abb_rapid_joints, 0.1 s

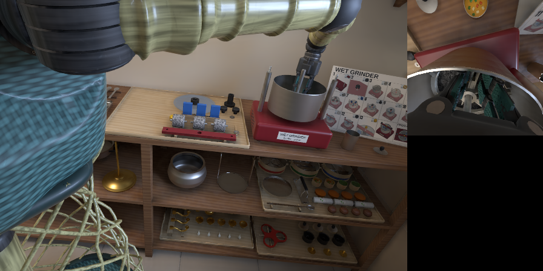R joints 96 23 56 49 118 77 16, 977 -278 177, -11 -1 -99, 6 -100 0, 26. Torso joints 788. Base. Camera -118 -574 581, 69 49 -54, 63 -77 10
MoveAbsJ [96.3,23.2,56.1,49.0,117.8,77.4,15.7], vmax, fine, tool0;
g_MoveTo 26.0;
Set_torso [788.1];
Set_base [0.0,0.0,0.0];

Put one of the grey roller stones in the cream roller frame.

MoveAbsJ [99.5,23.5,55.1,50.3,119.2,79.2,15.9], vmax, fine, tool0;
